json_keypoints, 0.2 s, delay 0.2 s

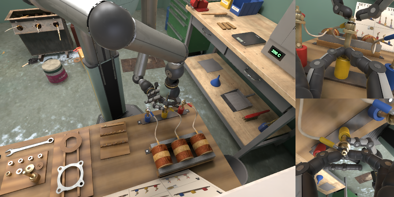R 437 45 123, -3 1 -100, -83 -55 2, 9, tips 0 -14 129, 23 102 129, 0 13 131, -23 102 129. L 419 55 64, 94 -28 19, -30 -95 10, 0, tips 0 8 144, 23 -95 136, 0 -5 147, -23 -93 137. Base. Camera 728 -372 762, -46 44 -77, 67 74 3
{"right": {"points": [440.8, 44.0, 243.0, 448.9, 53.1, 122.7, 424.6, 36.9, 123.4], "thumb": [0.0, -14.3, 129.3], "index": [23.0, 102.4, 129.4], "middle": [0.0, 12.6, 130.9], "ring": [-23.0, 102.0, 129.4]}, "left": {"points": [306.4, 89.0, 40.6, 416.2, 45.8, 64.5, 422.3, 64.7, 62.5], "thumb": [0.0, 8.1, 143.9], "index": [23.0, -94.8, 135.9], "middle": [0.0, -5.0, 147.2], "ring": [-23.0, -92.7, 136.7]}, "base": [0.0, 0.0, 0.000]}

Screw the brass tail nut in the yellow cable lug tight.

{"right": {"points": [442.1, 44.6, 241.4, 445.6, 50.4, 121.1, 428.9, 39.4, 121.8], "thumb": [0.0, -9.3, 129.3], "index": [23.0, 102.3, 129.6], "middle": [0.0, 7.5, 130.9], "ring": [-23.0, 102.1, 129.3]}, "left": {"points": [313.9, 85.7, 41.3, 423.6, 42.3, 65.2, 429.8, 61.5, 63.2], "thumb": [0.0, 3.6, 142.6], "index": [23.0, -96.9, 134.6], "middle": [0.0, 7.0, 142.6], "ring": [-23.0, -92.1, 137.5]}}
